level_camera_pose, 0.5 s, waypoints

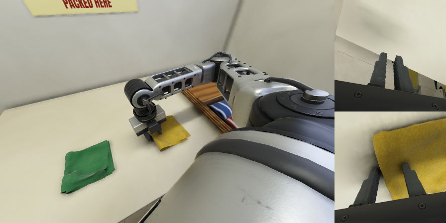R -53 382 245, 10 99 4, 84 -11 53, 40. L -427 268 -84, 0 100 -1, 75 0 66, 14. Base. Head -43 46. Camera 401, 0 72 70, 100 0 0
R487596311510599504584489553040 L393567229500600499575500566014 B500500500 E500500

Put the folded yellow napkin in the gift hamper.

R487597311
